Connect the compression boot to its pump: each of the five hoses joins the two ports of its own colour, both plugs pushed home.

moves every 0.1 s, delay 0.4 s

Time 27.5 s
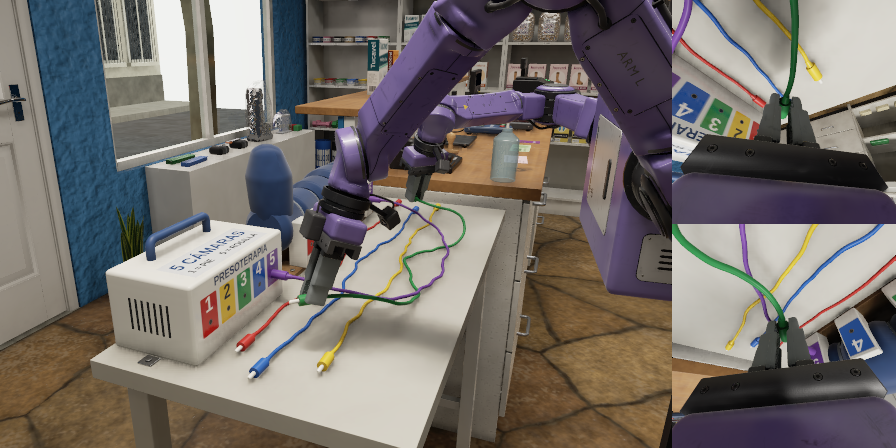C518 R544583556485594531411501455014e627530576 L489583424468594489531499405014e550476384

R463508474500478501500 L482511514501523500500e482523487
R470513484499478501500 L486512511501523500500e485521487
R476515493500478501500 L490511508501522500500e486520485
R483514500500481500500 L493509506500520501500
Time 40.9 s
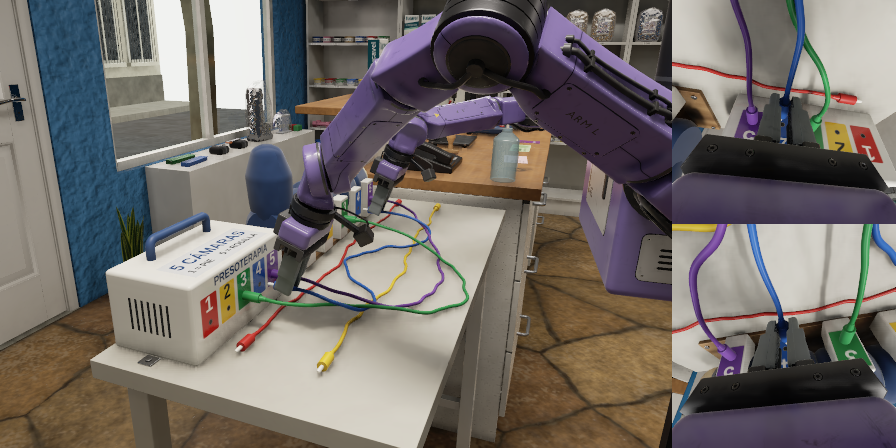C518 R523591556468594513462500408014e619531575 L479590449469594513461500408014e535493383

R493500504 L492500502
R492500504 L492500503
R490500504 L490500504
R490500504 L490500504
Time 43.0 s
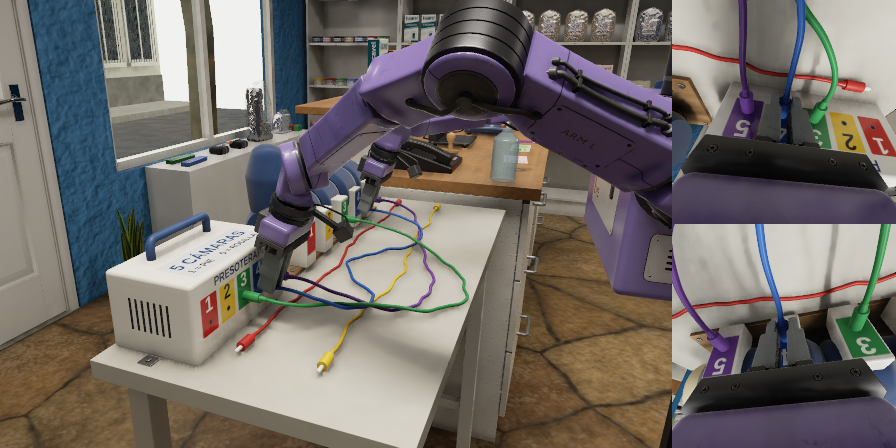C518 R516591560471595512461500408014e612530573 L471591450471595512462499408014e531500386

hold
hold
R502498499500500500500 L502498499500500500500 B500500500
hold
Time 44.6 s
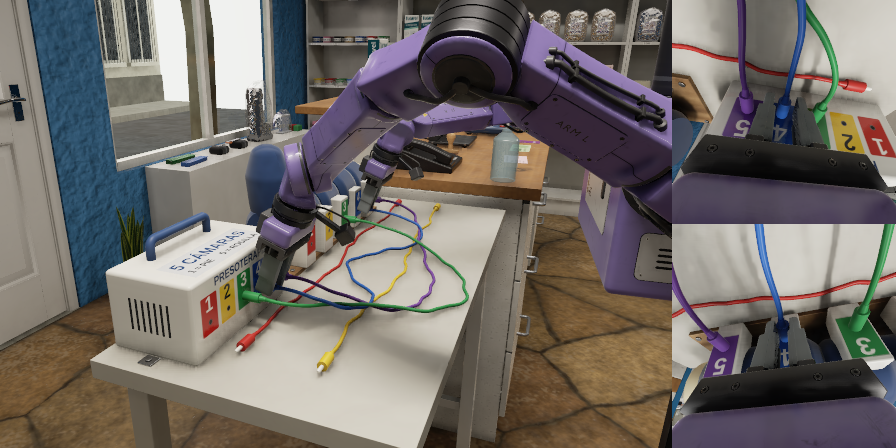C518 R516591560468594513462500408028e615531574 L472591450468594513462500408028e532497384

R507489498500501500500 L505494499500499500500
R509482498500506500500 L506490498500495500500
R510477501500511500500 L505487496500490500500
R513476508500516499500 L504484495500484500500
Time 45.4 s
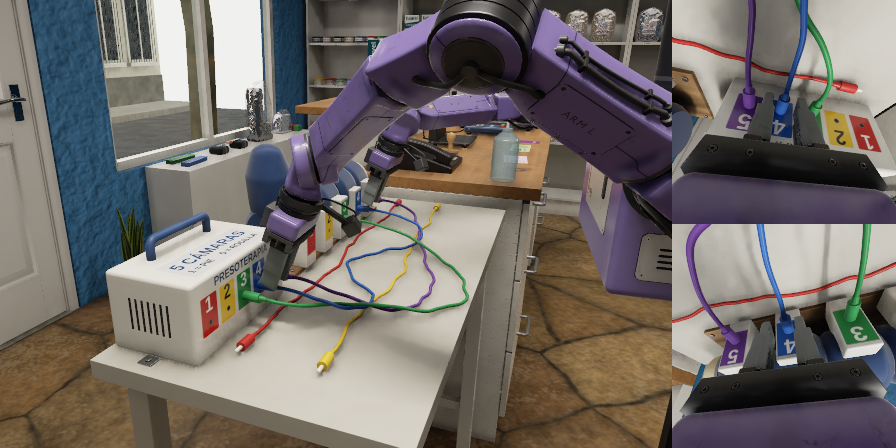C518 R520584560469594516454500411028e617529574 L474587449467594511469500405028e534494384

R516499533500522499500 L499490483500477500500
R516500533500522500500 L498493481500478500500
R517500534500522500500 L497496480500478500500
R517500534500522500500 L497499480499478499500
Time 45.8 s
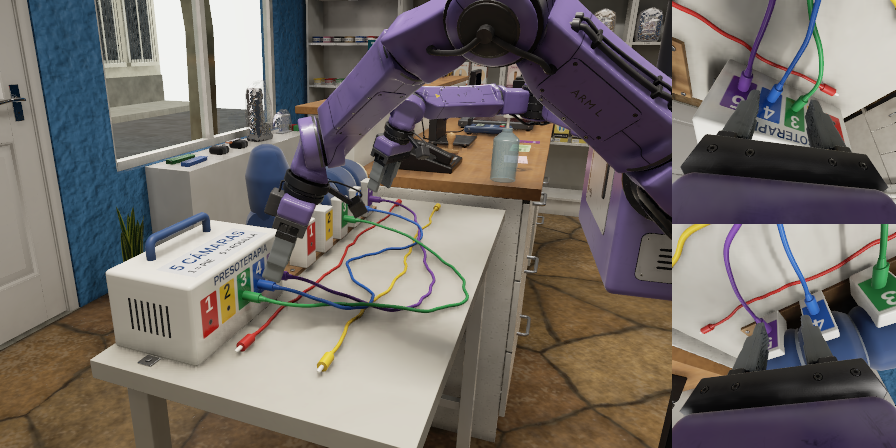C518 R527578570475594524430500429044e622527575 L475580446465594501499501400061e539487389

R517501533500522500500 L495502480499478500500
R516501533500522500500 L494505481500478500500e499502508
R516501532500522500500 L495508482500478500500e498504508
R517501533501522500500 L496511483500477500500e496506509
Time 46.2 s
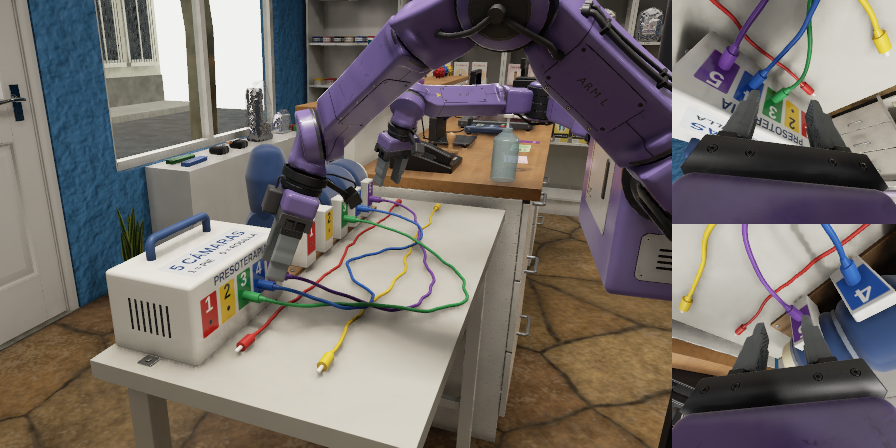C518 R532578580482594529415500448044e625527575 L474579439466594492523501403061e542484391

R516503532501522500500 L496512485500478500500
R515507532500522500500 L496514487500478500500
R513512530500522499500 L496515490500478500500
R511518527500522499500 L497517491500478500500
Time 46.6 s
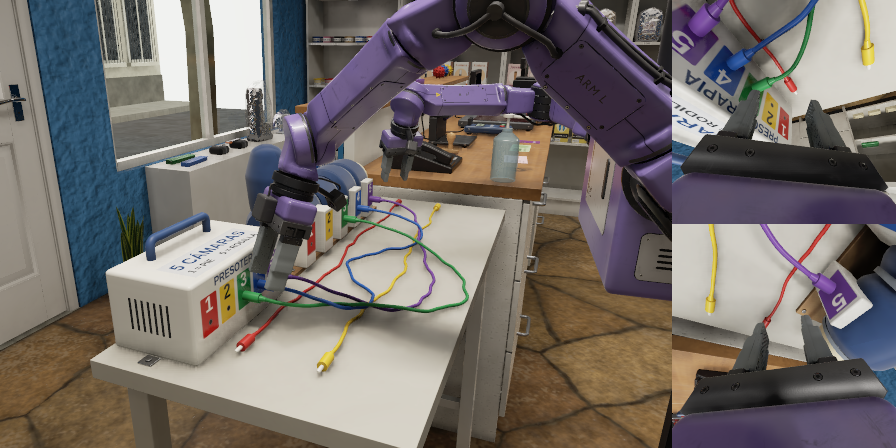C518 R538579592490594532404499473044e627528576 L472580433470594484549500413061e542484394

R508522524501522500500e488508500 L497517493500478500500
R505524518501522500500 L498515494500478500500
R503522512500521500500 L498513495500478500500
R502517507500519500500 L499510496500481500500
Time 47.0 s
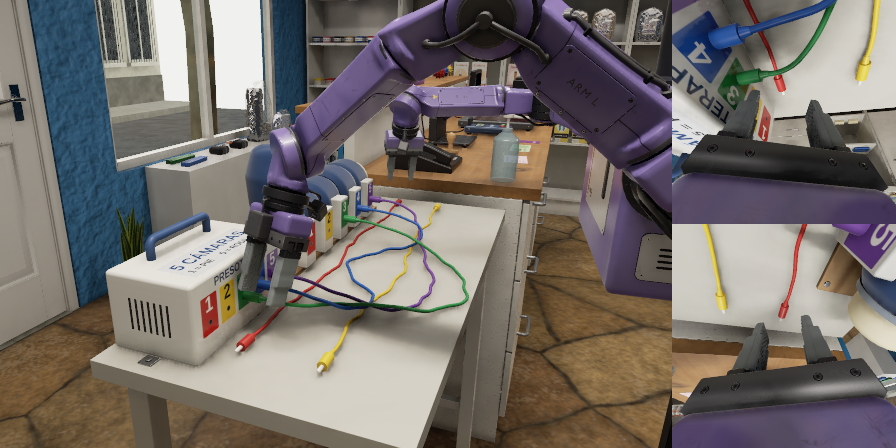C518 R543582604500594534400500500044e627528576 L471586428476594476571500430061e540487398

R501512505500515500500 L499507497500485500500
R500506502501509500500 L500503498500491500500
hold
hold
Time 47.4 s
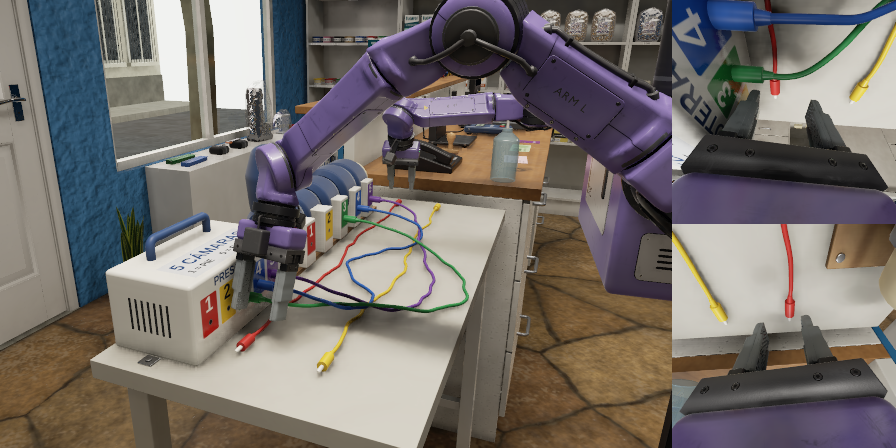C518 R545591610510594532405500530044e621531575 L470591426484594470589500455061e538493405

R501500500
hold
hold
L500500499
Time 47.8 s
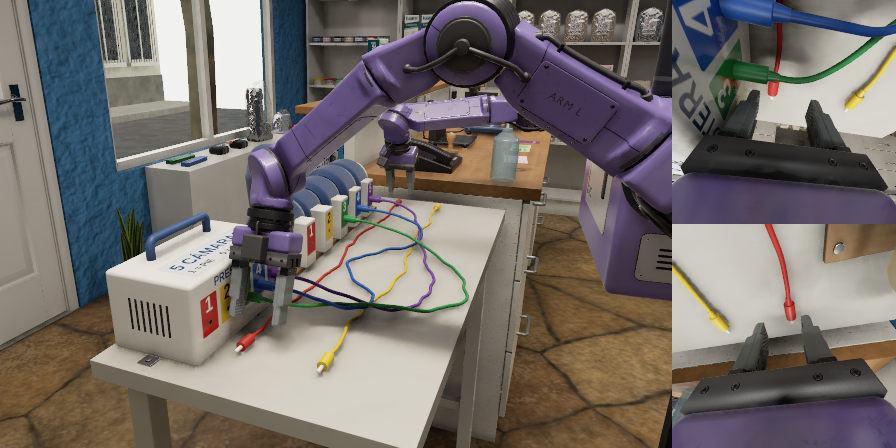C518 R545592611513594532407500537044e619531575 L470592426487594469592500462061e537494406

hold
L499500498
L499500498500499500500
hold
hold
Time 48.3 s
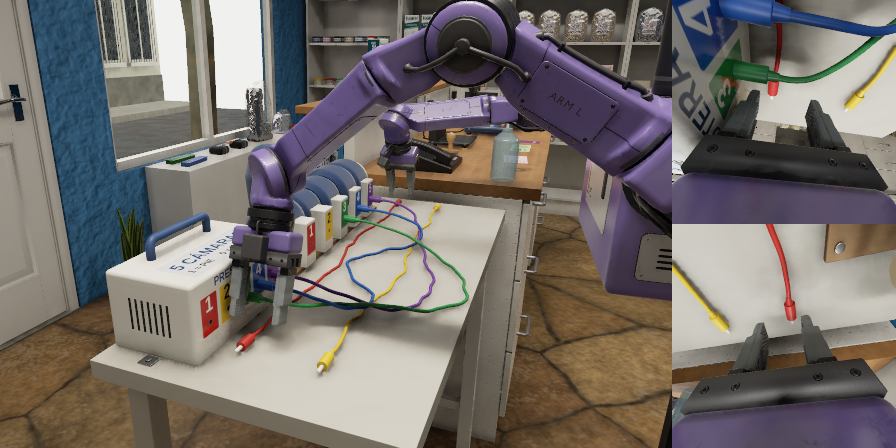C518 R545592611513594532407500537044e619531575 L470592425487594469592500462061e537494406

hold
R500508501499500501503 L500508500e496505499
R501516502 L500516500e494510501
R501522502500501500500 L500523500e493513502
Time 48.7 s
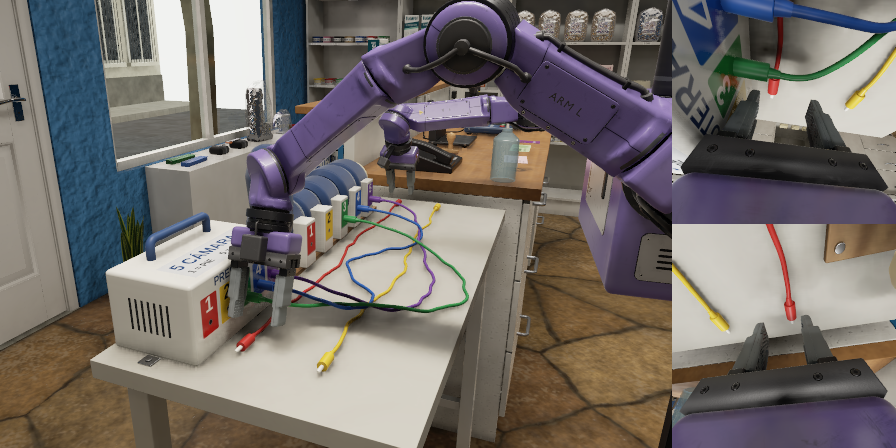C518 R545592611513594532407500537044e619531575 L470592425487594469593500463061e537495406

R500521501500501500500 L500522500
R499517500 L500518500
R500513500 L500513500
R500507499 L500507500
hold
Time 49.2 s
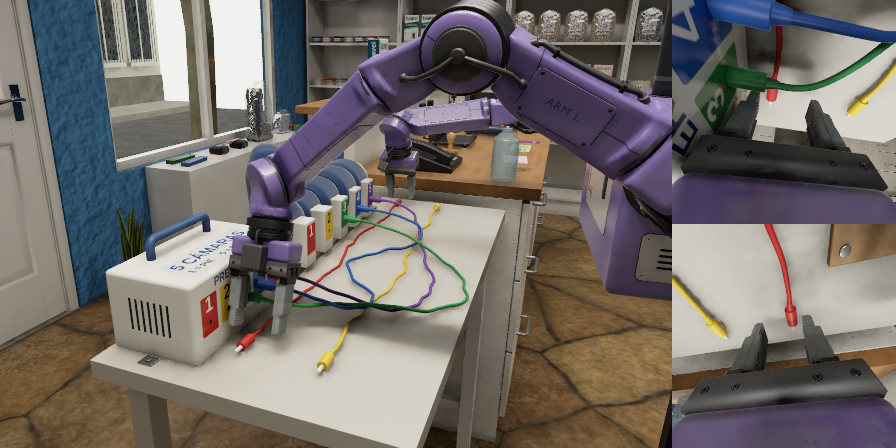C518 R545597611513594531407500537047e619533575 L470597425487594468593500463061e535497406

hold
R500500500500500500460 L500500500500501500460
R500500500500500500460 L500499500500501500460
R500500500500500500471 L500500500500500500460
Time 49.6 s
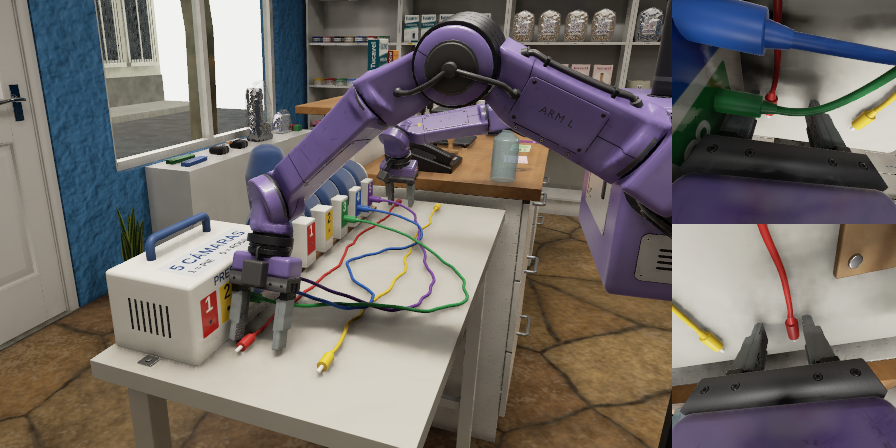C518 R545602611513594531408500538047e618534575 L470602425487594468593500463061e534500407

L500499500500500500479
hold
L500500500
hold
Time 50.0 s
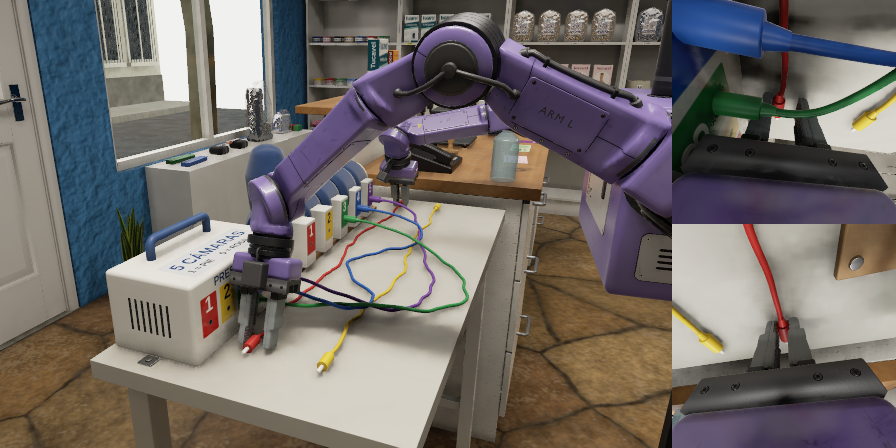C518 R545602611513594531408500538015e618534575 L470602425487594469592500462021e534500407

hold
R503491499 L501498499
R507482497500499500500 L502495499
R510468493500496500500 L502492499500504500500
R512460487500492500500 L503489499500508500500
R506458474500487500500 L503487499500514500500
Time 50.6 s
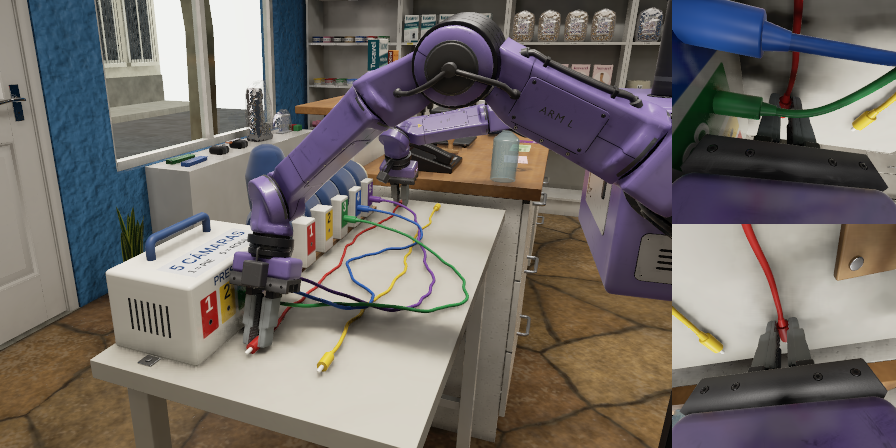C518 R545602611513594531408500538014e618534575 L470602425487594469592500462015e534500407

R499463461500483499500 L504485498500517500500
R488475449500482499500 L504485498500519500500
R480487443500481499500 L503485498500519500500e506483483
R475496440500481500500e486499499 L503485499500519500500e506485482
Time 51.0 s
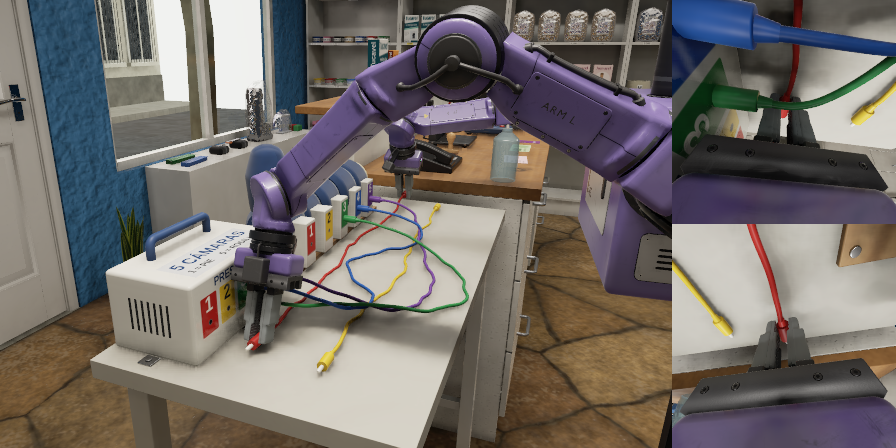C518 R548593609511594532406499534014e624531576 L470600425486594469591500458015e535498406

R474499439499481500500e482500498 L503485498500518500500
R474500439499481500500e478500497 L503485497500518500500
R475499440499481500500e476499496 L503485497500519499500
R475500440500481500500 L503485496500519499500
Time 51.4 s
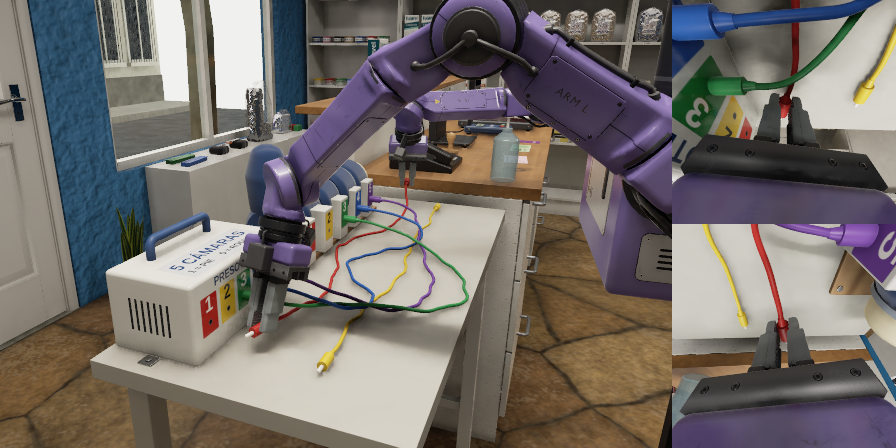C518 R545583593504594534401500513014e627528576 L472595424479594473579500439014e538491402

R474500440500481500500 L502486495500519499500
R474500439500481500500 L501486493500519500500
R474500439499481500500 L500488491500519500500
R475499439499481501500 L499491489500519500500
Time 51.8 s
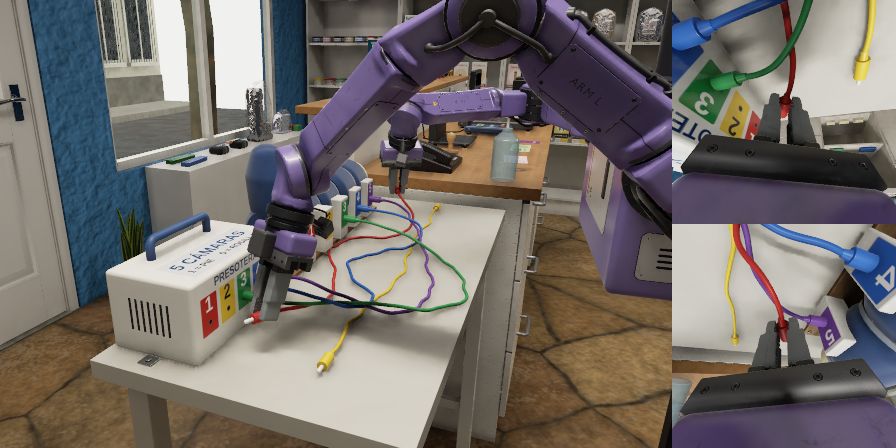C518 R535583569495594534401500486014e617528574 L473589424473594479561500420014e541485393

R475499439499481501500 L498494488500519500500
R474500439499481501500e463501481 L496498487500519500500e499504468
R474500439499481500500e462501478 L494501488500519500500
R474500440500481500500e462502475 L492505489500519500500
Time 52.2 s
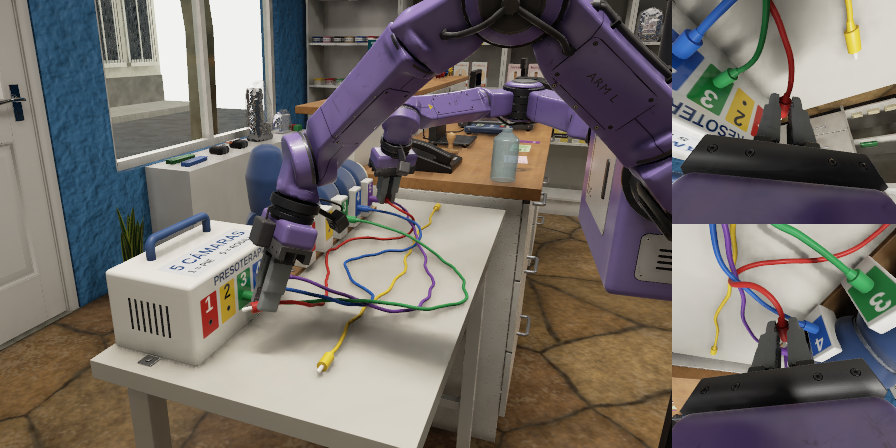C518 R526583548488594532407500464014e604526570 L473584421469594486540500408014e543483384

R474499440500481500500e464500473 L491508491500519500500
R475500440500481501500e464502470 L490510495500519500500
R475501440499481501500 L490510499500519500500
R475503446499482501500 L491511502500519500500
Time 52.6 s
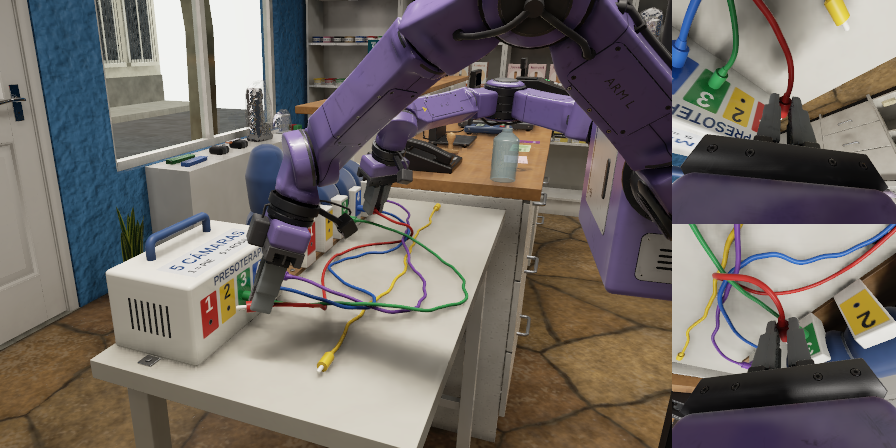C518 R518583528481594528416500445014e594526565 L472583417466594493520500402014e543484376

R475507454499481500500 L492510503500519500500
R476512468500481500500 L494508504500519500500
R478516481500481500500 L495506504500518500500
R482516493500484501500 L497505504500516500500
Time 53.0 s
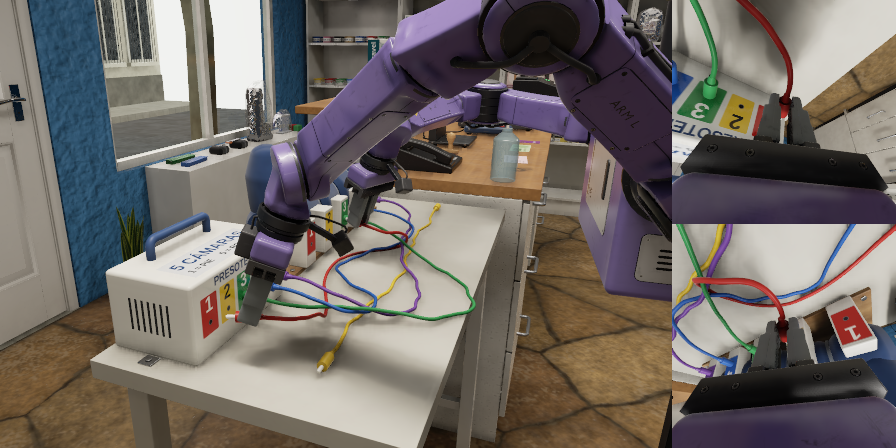C518 R509583507475594524432500427014e581526554 L468586415466594501497500400014e540489368

R487513500499487501500 L498504503500514500500
R493508502499492501500
hold
hold
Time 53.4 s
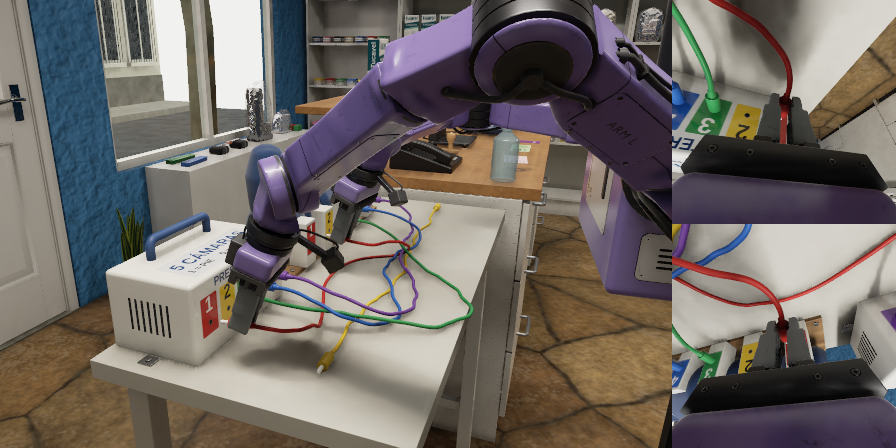C518 R500586493471594517451501413014e573528545 L466589416467594509473500404014e538495363

R500500500
hold
R499501501 L499500500
R498501504 L496500499500501500500
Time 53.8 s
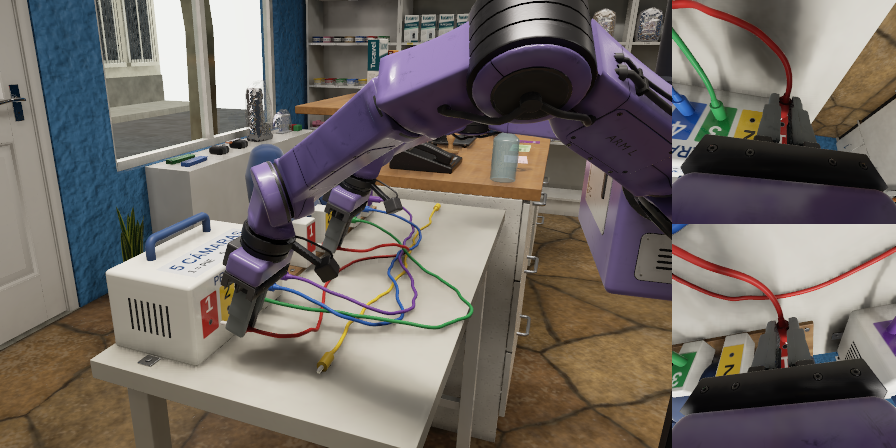C518 R497590493468594513461499408014e573531545 L465591417468594513462500408014e537497361

R497502507 L492499499
R495502508 L491500500
R494502506 L492500501
R493501504 L493500502
R492500503 L492499503e496506502
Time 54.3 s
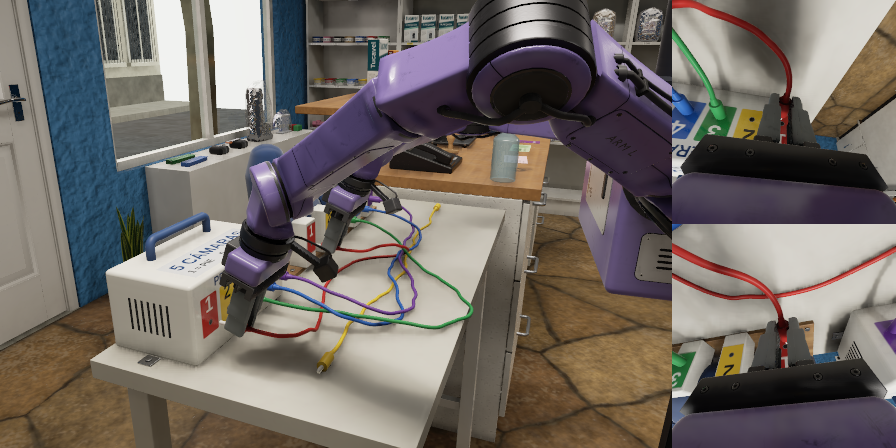C518 R496590494468594513461499408014e573531545 L465590417468594513461500408014e537498361

R491499504501500500500 L490500504
R490499504 L490500504
R491500504e498505498 L491500504
R492500503500500501500e499505499
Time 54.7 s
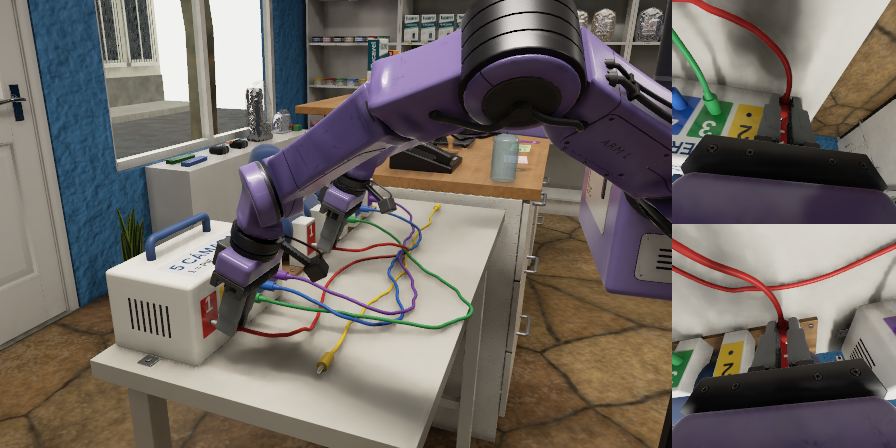C518 R494591496468594513461499408014e573531545 L461590417468594513461500408014e535500362

Re500504500
hold
L495500502501500501500
R494500503 L494500503
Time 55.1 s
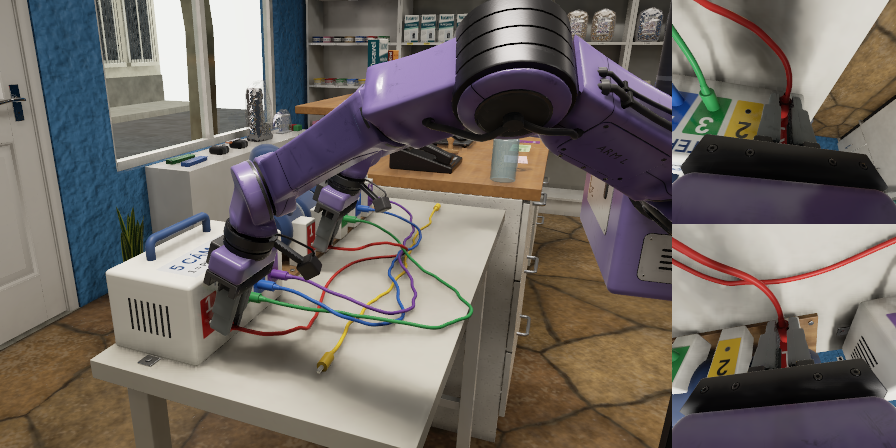C518 R492591497469594513461500408014e572531544 L460590418469594513461500408014e534501363

R488501505 L488501506
R482502508 L482502508
R479503509 L479502509
R479503509 L477503510
R481503508
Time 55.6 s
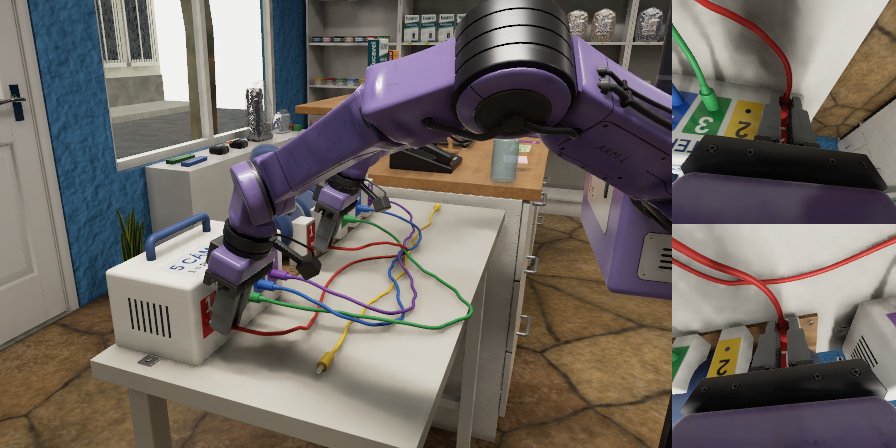C518 R492591497470594513461500408014e572533544 L460590418470594513461500408014e534502364

R482503507 L483503507
R488502505 L489501505
R494501503 L495500503
R499500501 L499500501
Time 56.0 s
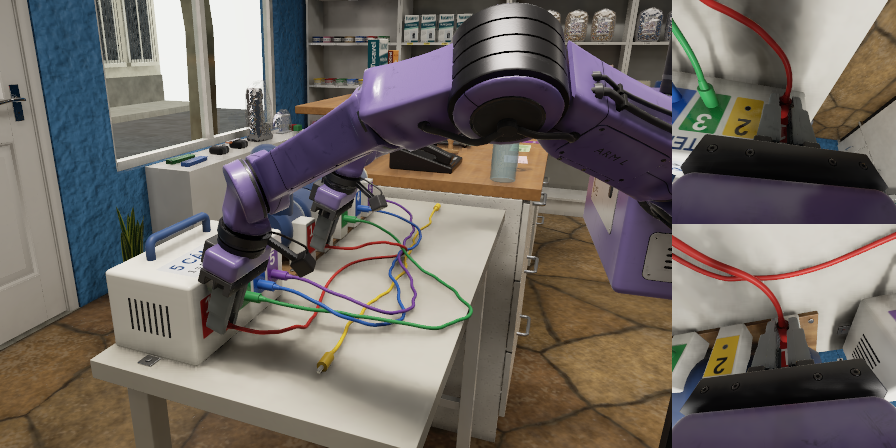C518 R491591497471595513462501408014e571533542 L458590418471595512461500408015e532503366

R501500500 L502500499
R502500500 L502499500
L502499500
hold
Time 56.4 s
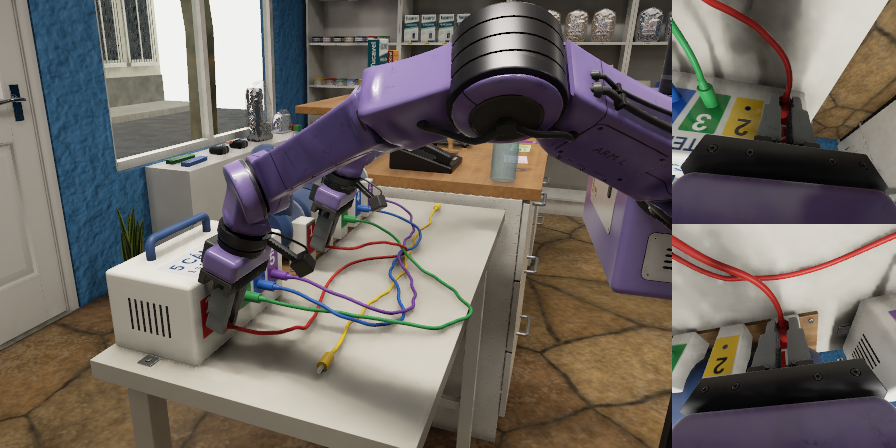C518 R491591497471595513461500408014e571532543 L458590418470595512461500408014e533502366

hold
R501500500500500500514 L502499500500500500514
R502500500 L502499500
hold
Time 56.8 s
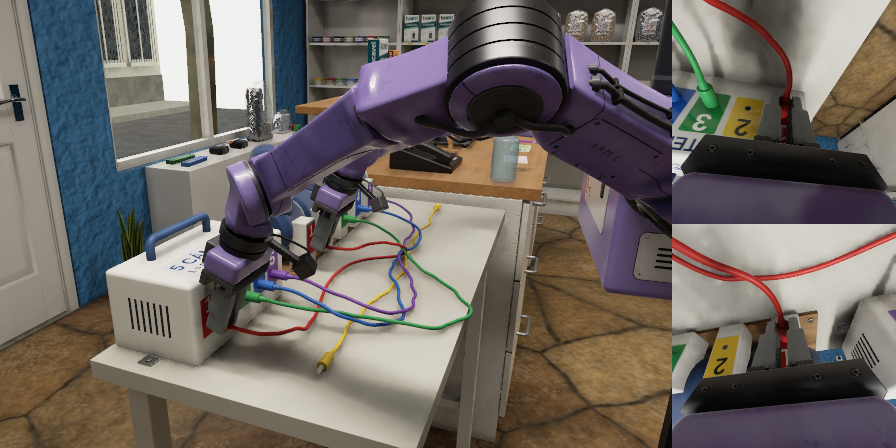C518 R491591497469594513462500408014e572532544 L458591418469594513461500408014e534501364

hold
R500498500
R502491499 L501497500
R506482499500501500500 L502494499e503499495
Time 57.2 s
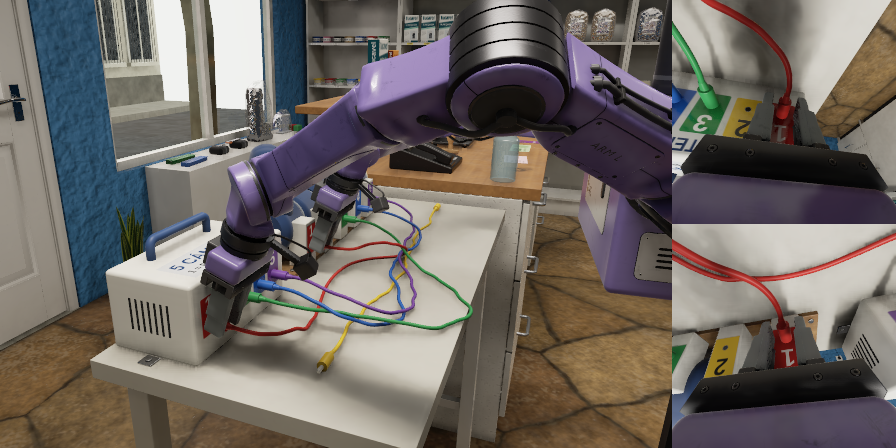C518 R491591497468594513462500408028e572532544 L459590418469594513461500408028e534501364

R514472505500505500500 L504489498500496501500e505495496
R521469513500509500500 L505486497500491500500
R529474529500514500500 L506483497500485500500
R535484542500518500500 L509482497500481500500
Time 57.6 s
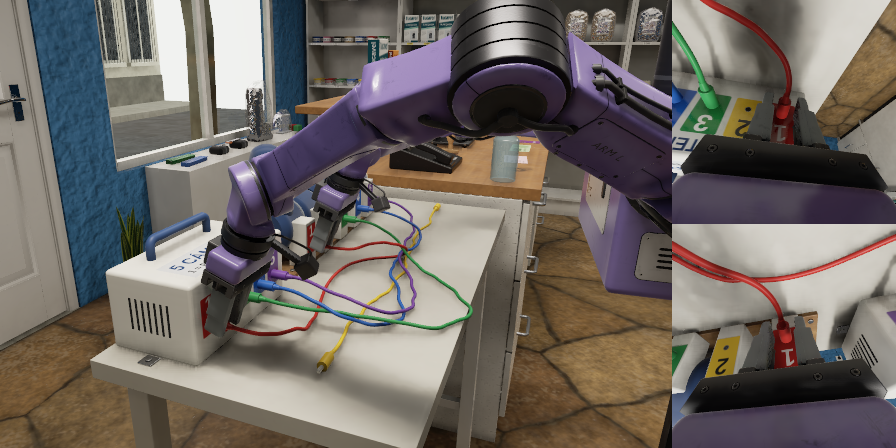C518 R491590497468594513462500408028e573532544 L459590418469594513461500408028e534500364

R538495552500520499500 L513483497500480500500
R538500555500521499500e536501533 L516485497500479500500
R538502556500521499500 L518489497500479500500
R537502555500521500500 L519492498500479500500
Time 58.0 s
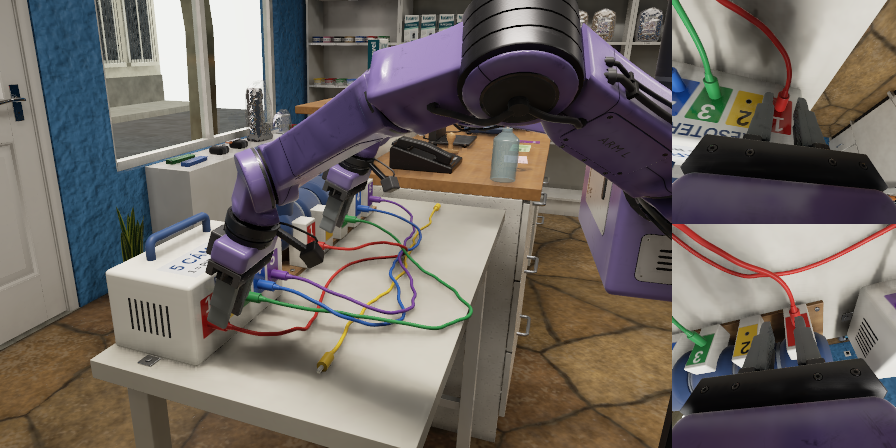C518 R499579503470594517451500413028e579525552 L461585417467594510473500404028e537495364

R538502555500521500500 L521495499500479500500e511481516
R538502555501521499500 L522498499499479500500
R538502555501520499500 L522500499499479499500
R538502555500520499500 L522501498500479499500
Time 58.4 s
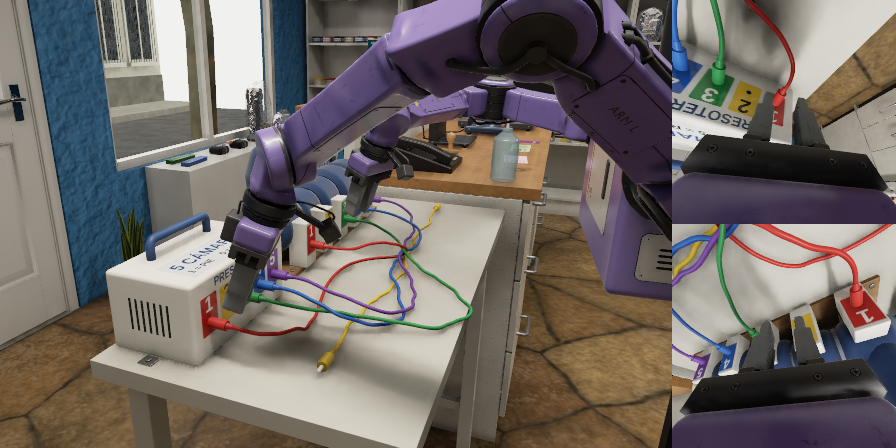C518 R511579520474594522433499426028e589525561 L465580416466594502495500400028e541489367

R538502555500521500500 L522502498500479500500
R539502555500521499500e544507512 L522503499500480500500
R538502554501521499500e541508509 L522504500500480500500
R538502554500520499500 L521505500500479500500
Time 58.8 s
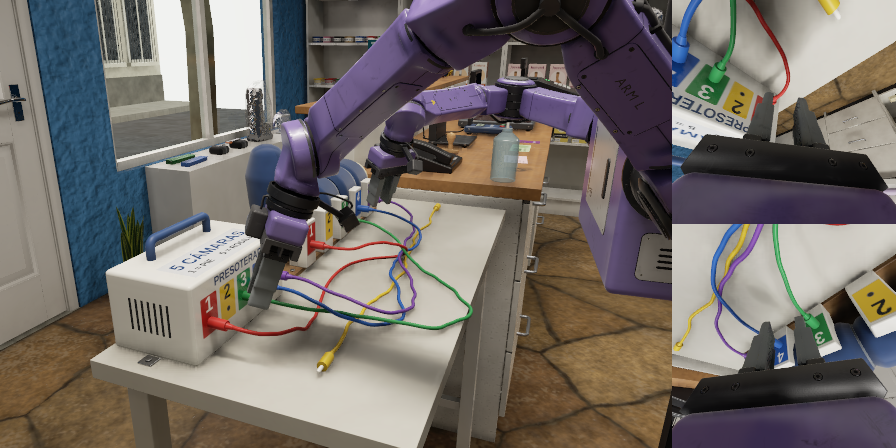C518 R524579539481594528417500445028e605525570 L473579416466594493521500402028e545482374

R537501554500521500500 L521508499500479500500
R538501554500521500500 L521509499500479500500e505496520
R538502554501521500500 L520511500500480499500
R538503553501520499500 L519512499500479499500
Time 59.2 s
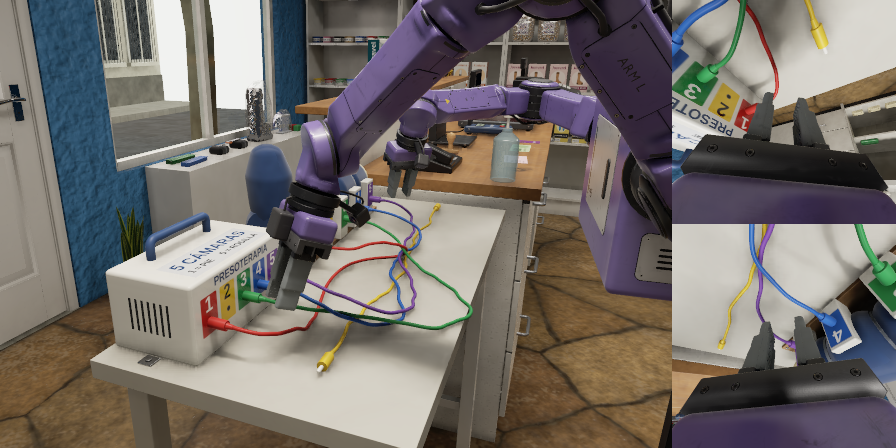C518 R538580559489594532405500467028e621527575 L481580415469594485545500411028e549477382

R537506552501520499500 L516515499500479499500
R536511550500520499500 L514517499500479500500
R531519541500520500500 L512516499500480500500
R523524531500520500500 L509514499500480500500
